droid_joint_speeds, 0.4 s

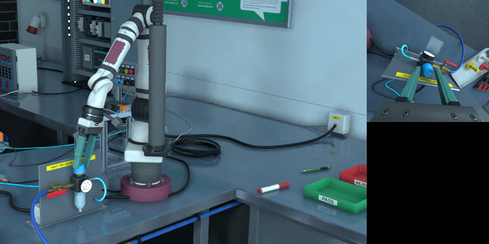R joints -58 -4 140 -22 35 85, 174 227 175, 22 14 -96, 40 89 23, 39. Camera -151 1929 770, 2 -97 -26, -100 -2 2

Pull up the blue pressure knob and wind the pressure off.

[0.14, 0.01, -0.04, 0.30, 0.01, 1.15, 0.51]
